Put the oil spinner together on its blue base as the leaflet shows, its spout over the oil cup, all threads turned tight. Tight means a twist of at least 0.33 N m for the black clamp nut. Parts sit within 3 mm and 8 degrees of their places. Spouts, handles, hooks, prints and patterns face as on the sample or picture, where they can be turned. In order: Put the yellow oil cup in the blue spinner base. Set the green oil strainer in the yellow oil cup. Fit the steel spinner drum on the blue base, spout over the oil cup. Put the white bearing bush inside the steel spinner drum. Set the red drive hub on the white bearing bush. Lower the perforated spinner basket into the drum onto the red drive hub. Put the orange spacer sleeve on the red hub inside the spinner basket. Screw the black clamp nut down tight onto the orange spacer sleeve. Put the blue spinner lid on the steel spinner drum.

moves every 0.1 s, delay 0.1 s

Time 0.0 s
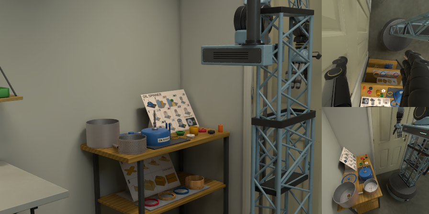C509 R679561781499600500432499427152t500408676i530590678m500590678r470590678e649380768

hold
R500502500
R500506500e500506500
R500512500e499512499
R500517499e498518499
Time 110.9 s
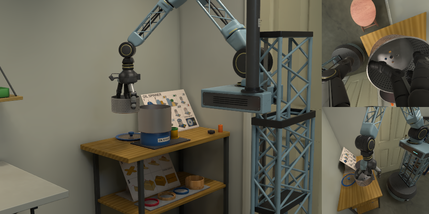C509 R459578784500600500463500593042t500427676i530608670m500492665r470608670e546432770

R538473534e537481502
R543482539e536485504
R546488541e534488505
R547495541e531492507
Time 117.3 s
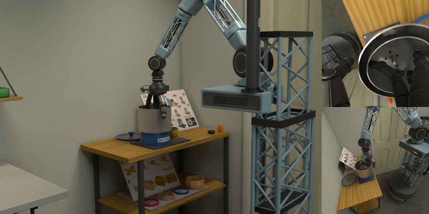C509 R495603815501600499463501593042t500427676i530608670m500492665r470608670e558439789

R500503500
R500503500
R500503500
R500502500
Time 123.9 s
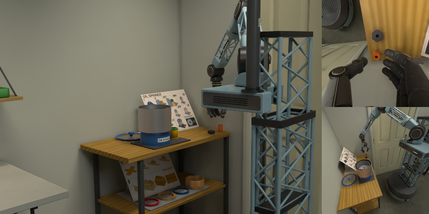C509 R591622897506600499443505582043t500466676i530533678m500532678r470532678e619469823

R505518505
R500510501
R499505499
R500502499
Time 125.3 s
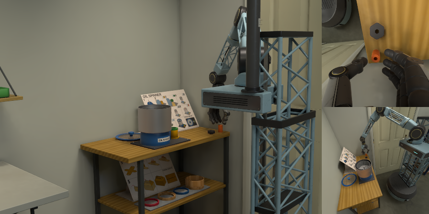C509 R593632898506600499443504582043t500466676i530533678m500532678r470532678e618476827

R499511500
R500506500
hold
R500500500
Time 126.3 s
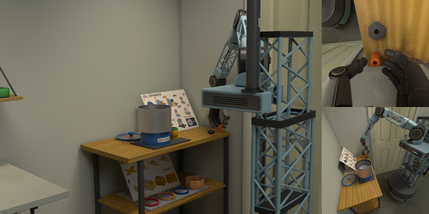C509 R592636898506600500443504582043t500466676i530532678m500532678r470532678e617478828

Rt500511500i500490500m500490500r500490500
Rt500512500i500489500m500489500r500489500
Rt500512500i500488500m500488500r500488500
Rt500502499i500500499m500500499r500501500
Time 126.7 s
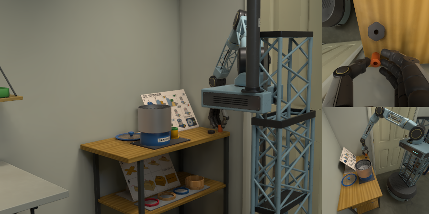C509 R592637898506600500443504582024t500476677i530520678m500524679r470520678e617479828

Rt500504497i500501499m500497498r500501499
Rt500508496i500501499m500494497r500501499
Rt500510496i500498499r500497499
R500499500t500510497i500496499m500491498r500496499
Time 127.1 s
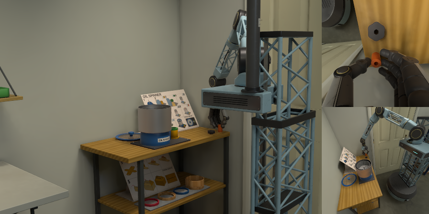C509 R592637898506600500443504582024t500478675i530520677m500525678r470520677e617479828

R500496500i500496499m500490497e503498499
R499492499m500488497e503496498
R497486497r500498500e501490495
R492480495e498484493
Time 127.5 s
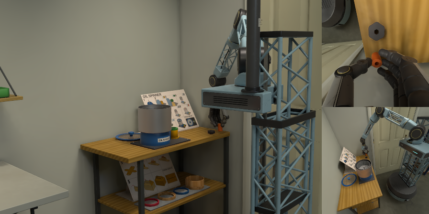C509 R592634898506600500443504582023t500480675i530517676m500526679r470517677e618477827

R486473490e494478490
R479469485e490474488
R472465480i500499500m500486496e486469484
R467462476e484466482
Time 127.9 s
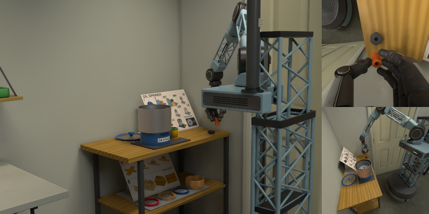C509 R584622892506600500443504582023t500480675i530516676m500526679r470516677e614466822

R463461472e482466480
R459460471e480467478
R457462470e479469478
R455464469e479472478
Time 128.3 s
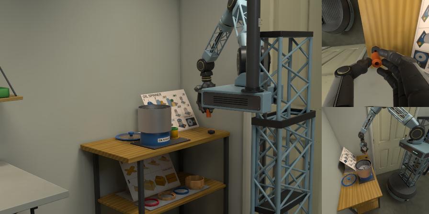C509 R567606881506600500443503582023t500480675i530516676m500526679r470516677e606451813

R454467468
R453469467
R453470466
R452471466
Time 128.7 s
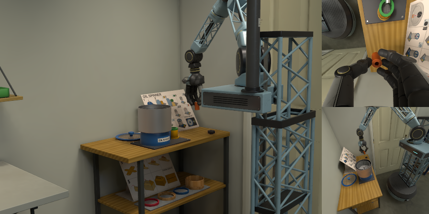C509 R548592868507600500443504582023t500480675i530516676m500526679r470516677e596441803

R452473466499501500500e480483480
R451475466e481485481
R451477465500501501500e481486480
R450478464501501502500e479486478
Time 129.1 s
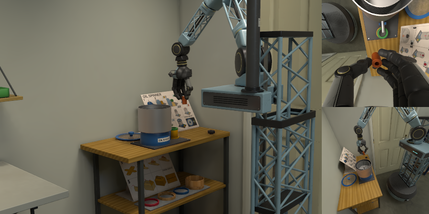C509 R528582854506600500444503583023t500480675i530516676m500526679r470516677e587434794

R450480464502502502500e478487479
R449482465502502502500e477489480
R449489464502502502500e475494483
R449495463502502502500e473498486
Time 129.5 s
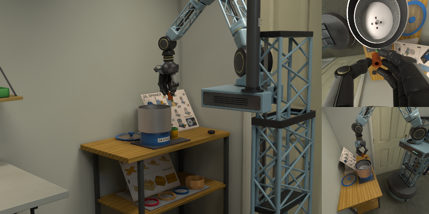C509 R507575839504600504446499584023t500480675i530516676m500526679r470516677e577429786

R453507466e471504492
R460517472501501501500e471509498
R475523482e477511504
R488521492501500501500e486509506
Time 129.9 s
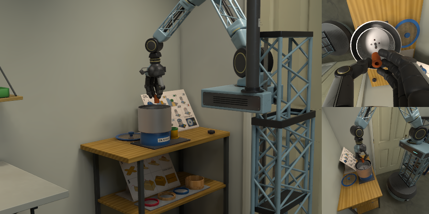C509 R490580827503600505448497585023t500480675i530516676m500526679r470516677e565432785

R497514498t500507498i500499500m500485495
R499507500
R500502500
hold
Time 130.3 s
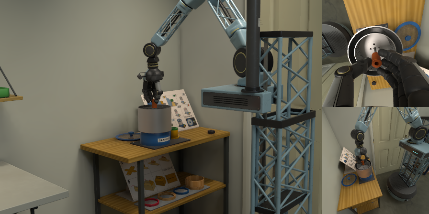C509 R489584827503600506448496585023t500479675i530515676m500525678r470516677e563434786

hold
hold
R500500500
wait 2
R500503500
R500505500
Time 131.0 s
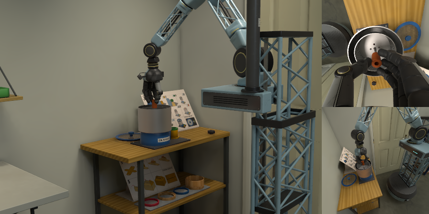C509 R489585827503600506448496585023t500479675i530515676m500525678r470516677e563434786

R500505500
R500504500
hold
hold
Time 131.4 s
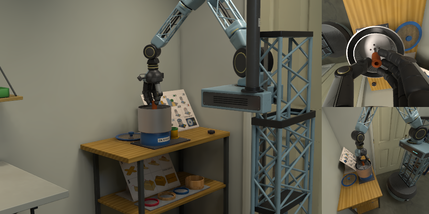C509 R489587827503600506447496585023t500479675i530515676m500525678r470516677e562435787

hold
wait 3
R500501500
R500502500
R500503500
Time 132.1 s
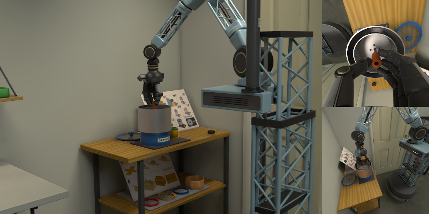C509 R489587827503600506448496585023t500479675i530515676m500525678r470516677e562435787

R501502500
R501502500
R500502500
R500503500
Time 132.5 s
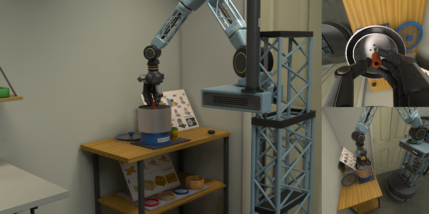C509 R490588827503600506448496585023t500479675i530515676m500525678r470516677e562436787

R500503500
R500504500
R500505500
R500506500
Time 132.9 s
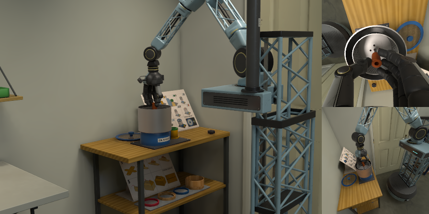C509 R490590827503600506448496585023t500479675i530515676m500525678r470516677e561437788

R500506500
R500506500
R500506500
R500506499
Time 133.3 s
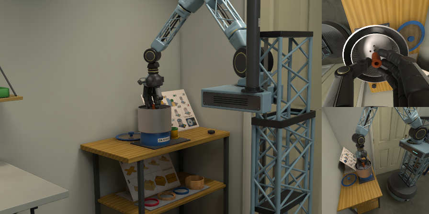C509 R490592827503600506447496585023t500479675i530515676m500525678r470516677e560438789

R500506499
R500506500
R500505501
R500505501
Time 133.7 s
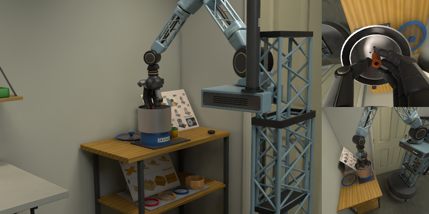C509 R489595827503600506447496585023t500479675i530515676m500525678r470516677e559439790

R500505500
R500506499
R500506500
R500506500
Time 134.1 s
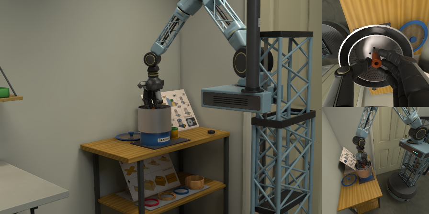C509 R489597827503600506448496585023t500479675i530515676m500525678r470516677e558440791

R500506500
R500506500
R501506500
R501505500
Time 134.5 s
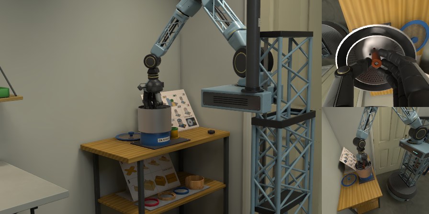C509 R489600827503600506447496585023t500479675i530515676m500525678r470516677e556442791

R500505500
R500506500
R500506500
R500505500
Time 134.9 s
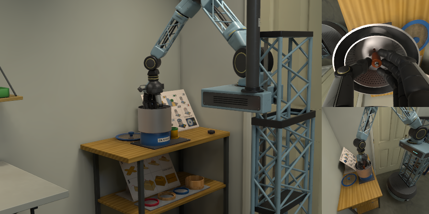C509 R490602827503600506447496585023t500479675i530515676m500525678r470516677e555443792

R500503500
R500503500
R500503500
hold
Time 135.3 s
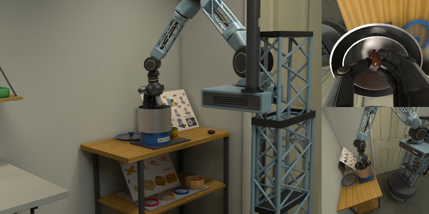C509 R489604827503600506447496585023t500479675i530515676m500525678r470516677e555444793

R500503500
hold
R500500500
hold
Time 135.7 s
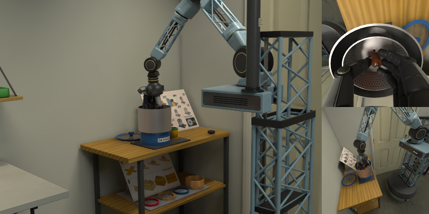C509 R489604827503600506448496585023t500479675i530515676m500525678r470516677e554444792

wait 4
R501500499t500499500i500504502m500504500r500502502
Rt500500499
Rt500501500m500503499r500502501
Rt500501500m500503499
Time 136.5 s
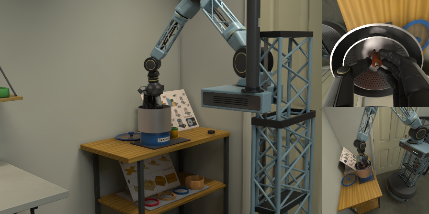C509 R490604827503600506448496585027t500479675i530518678m500529678r470518678e555444792

Rm500504499
Rm500506500
Rm500505501
hold
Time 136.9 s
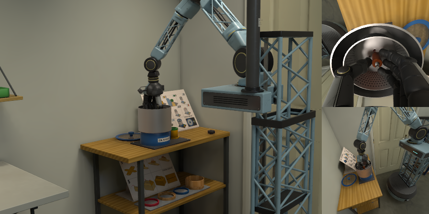C509 R490604827503600506447496585031t500479675i530518678m500533677r470518678e555444792

hold
R501500499498500499500
R502498497496500499500
R501494498497500499500
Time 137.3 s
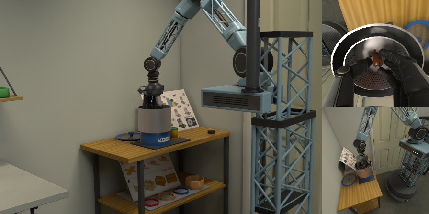C509 R490604826504600503448499585033t500479675i530518678m500535678r470518678e556444794

R501488499
R500478499m500501500
R501468500
R504460503
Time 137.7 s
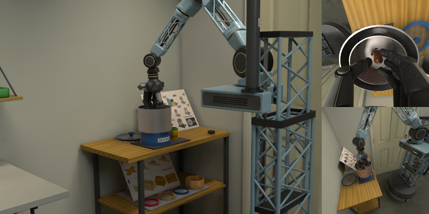C509 R490595826504600503447500585033t500479675i530518678m500536678r470518678e559440791

R508459506500498500500
R519464514500493500500
R532473523500488500500e535487501
R541485529499483500500e538494509
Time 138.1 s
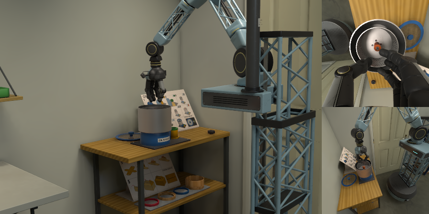C509 R500579833503600504438499578033t500479675i530518678m500536678r470518678e570432787

R543496531499480499500e536500514
R541506529499477499500
R539511528500474500500
R538514526500472500500
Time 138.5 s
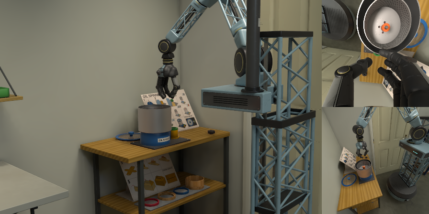C509 R514581843502600503417500556033t500479675i530518678m500536678r470518678e585433793

R536514525500472500500
R533516523499471500500
R533517523499470500500e533517522
R533518522499470500500e534519522
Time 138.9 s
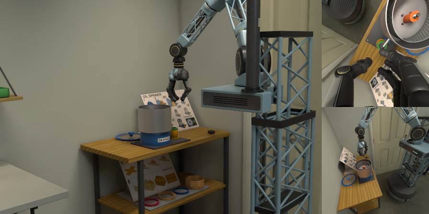C509 R531588854500600502401500513033t500479675i530518678m500536678r470518678e598438801

R532519522500470500500e533520520
R530520521500470500500e531522519
R530520521500470499500e531523519
R530521521500470499500
